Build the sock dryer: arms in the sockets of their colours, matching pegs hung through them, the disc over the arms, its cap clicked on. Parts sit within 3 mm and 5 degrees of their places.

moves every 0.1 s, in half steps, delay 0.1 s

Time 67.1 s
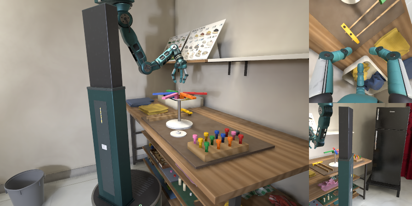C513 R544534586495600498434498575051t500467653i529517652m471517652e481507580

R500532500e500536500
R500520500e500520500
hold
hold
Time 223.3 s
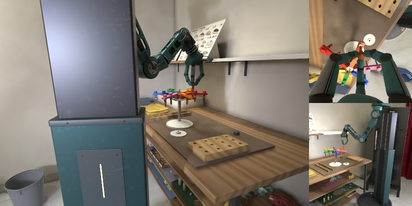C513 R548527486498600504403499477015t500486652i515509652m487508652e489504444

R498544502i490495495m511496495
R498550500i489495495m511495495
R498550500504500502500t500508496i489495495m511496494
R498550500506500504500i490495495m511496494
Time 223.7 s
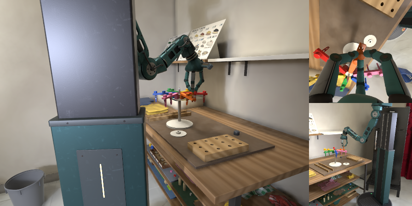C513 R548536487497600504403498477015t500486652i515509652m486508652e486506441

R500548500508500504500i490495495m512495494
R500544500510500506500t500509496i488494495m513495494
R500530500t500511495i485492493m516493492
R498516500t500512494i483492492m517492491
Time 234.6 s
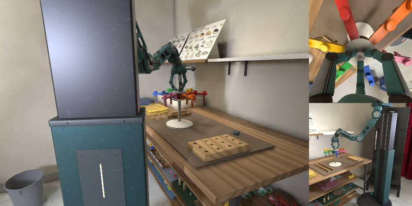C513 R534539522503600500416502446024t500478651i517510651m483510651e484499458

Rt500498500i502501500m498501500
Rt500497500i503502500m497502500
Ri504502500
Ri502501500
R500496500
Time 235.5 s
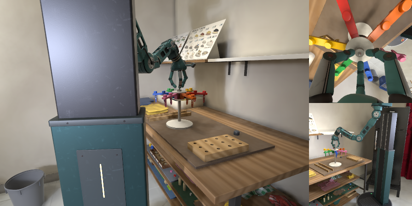C513 R534531519502600500415502447034t500474652i522513651m479512651e485499458

R498490408500510504500t500498501i502501501m497502501
R495516396500512504500i502501501m498501501
R495532392498512502500
R495538396498510502500
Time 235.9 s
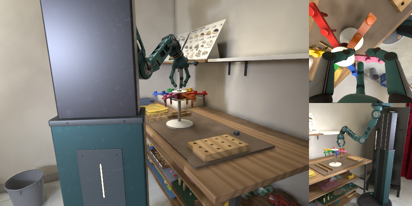C513 R533533497500600501411501454039t500472652i524514652m476514652e480507444

R495540400498508500500
R495538404498508500500
R494532422500508500500
R495522444500506500500
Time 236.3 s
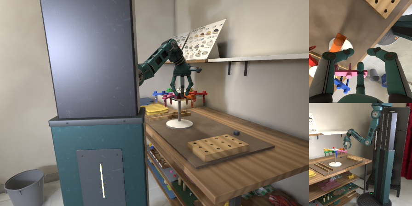C513 R532540477500600501409500460040t500472652i524514653m476514652e472512429

R499512472498504500500
R500504492
hold
hold
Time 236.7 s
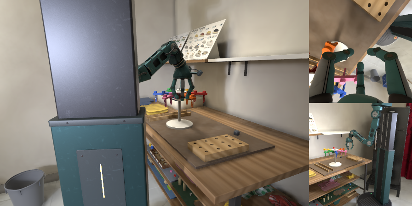C513 R531542473500600500408500461040t500472652i524514653m476514652e470512427

B501500498
B504500490
B508500479
B512500468
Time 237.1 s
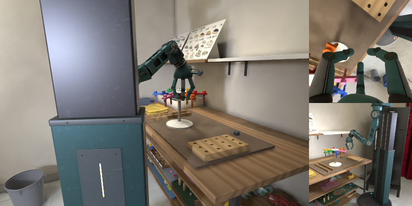C513 R533542472500600500407500464040t500472652i524514653m476514652e471512429

R502502504 B516499458
B519499449
B522499442
R502500498 B525498435
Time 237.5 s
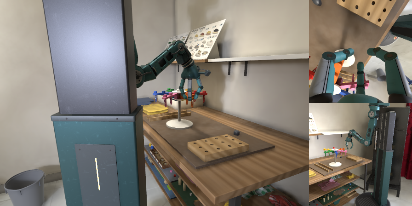C513 R544542469500600500402500478040t500472652i524514653m476514652e475512435

B527498429
B528498426
B529498425
B530498423
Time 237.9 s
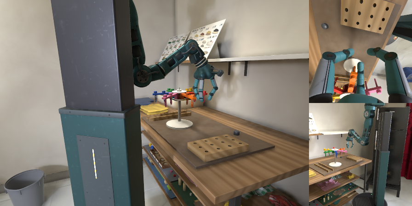C513 R557542461500600500400500498040t500472652i524514653m476514652e482512441

B529498423
B528498424
B527498429
B526498434
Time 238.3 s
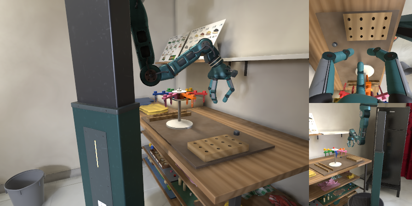C513 R571542450500600500402500521040t500472652i524514653m476514652e492512447

B523498441
B520499449
B516499458
B513499466
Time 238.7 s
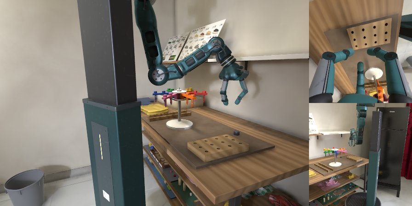C513 R579542439500600500408500539040t500472652i524514653m476514652e503512451

R497498500 B509499476
B505499487
R499500502
hold
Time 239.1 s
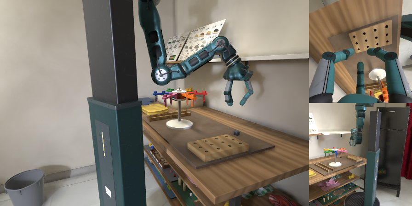C513 R581542436500600500410500544040t500472652i524514653m476514652e506512452

hold
hold
hold
hold
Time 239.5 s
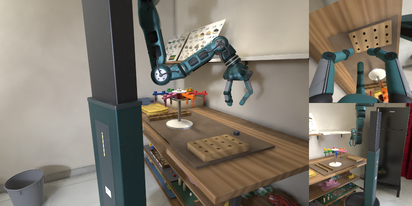C513 R581542436500600500410500544040t500472652i524514653m476514652e506512452

R509494515500494500500 B500500500
R518492532498486499500
R531514551498482499500
R540542565500482500500
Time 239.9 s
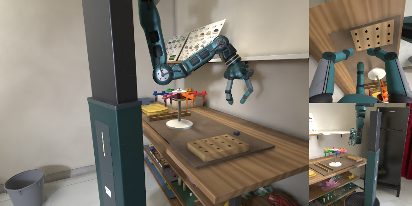C513 R585543442500600499407500536040t500472652i524514653m476514652e508512453

R544558571502482501500
R544564571502482501500
R541570571501484498500
R539572570501484498500
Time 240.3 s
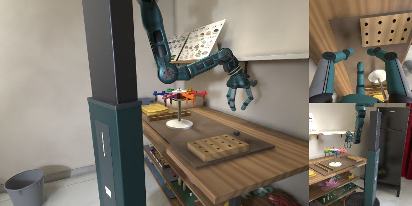C513 R593554456499600499403499524040t500472652i524514653m476514652e512511455

R537574566501484498500
R537574563501484498500
R535578559501484498500
R530578552501484498500
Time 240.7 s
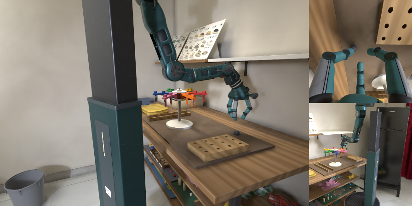C513 R602573472499600499401499511040t500472652i524514653m476514652e521508460

R520568536501488498500
R511552519501492498500
R505528507
R502508501501498498500
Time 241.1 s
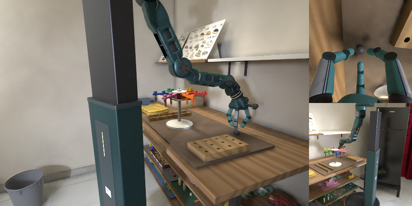C513 R605585477499600500400499504040t500472652i524514653m476514652e528505463

hold
hold
R498516499500500497500
R498532499
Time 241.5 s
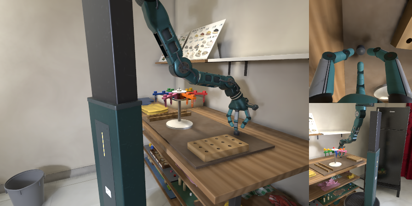C513 R605586477500600500400500503040t500472652i524514653m476514652e527505462

R498536499501500498500
R501530498t500503500i497499500m502499500
R500520500t500505500i496497500m504498500
R500508500t500505500
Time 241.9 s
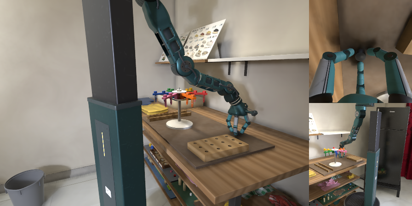C513 R605593477501600500400501503035t500475652i523513653m477513652e530504463

Rt500505500i495497500m504498500
Rm504498500
Rt500505498i493496497m506496497
Rt500512494i484491491m515491492
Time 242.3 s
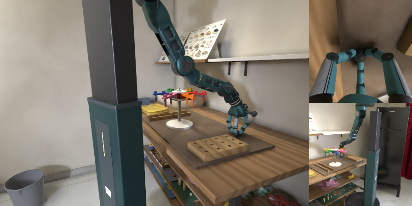C513 R605593477501600500400501503027t500479653i519511653m481511652e531504463

Rt500515493i482489490m517490491
R500496500t500512495i484491492m514492493
R500478500
R499454502i485491492
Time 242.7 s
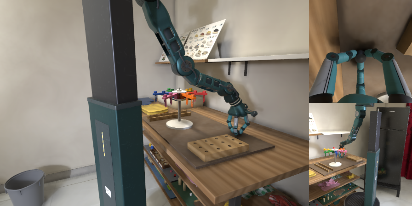C513 R605591477501600500400501503024t500480652i518510652m483510651e529504463

R484432510499496502500
R465418521497490500500
R448418533497486500500t500513494i482490490m516491492
R436424539499484502500t500515493i481488489m518490491
